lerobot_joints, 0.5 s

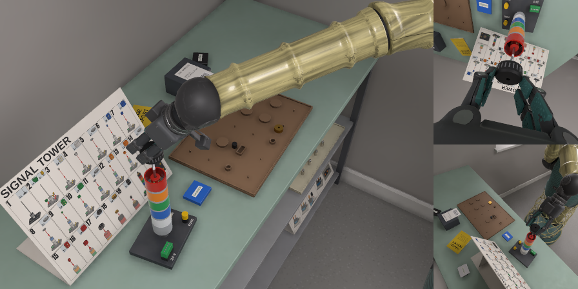R joints 149 -11 44 77 -48 -52 63, 814 248 359, 60 1 -80, -1 100 0, 49. Torso joints 518. Base. Camera 307 757 1122, 37 -57 -74, -84 -54 0
{"j1.pos": 149.2, "j2.pos": -11.3, "j3.pos": 44.0, "j4.pos": 77.0, "j5.pos": -48.2, "j6.pos": -51.5, "j7.pos": 63.4, "grip.pos": 44, "t1.pos": 517.7, "forward.pos": 0.0, "left.pos": 0.0, "turn_left.pos": 0.0}

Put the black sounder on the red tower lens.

{"j1.pos": 149.4, "j2.pos": -12.1, "j3.pos": 42.8, "j4.pos": 79.1, "j5.pos": -48.8, "j6.pos": -48.8, "j7.pos": 65.4, "grip.pos": 35, "t1.pos": 517.7, "forward.pos": 0.0, "left.pos": 0.1, "turn_left.pos": 0.0}
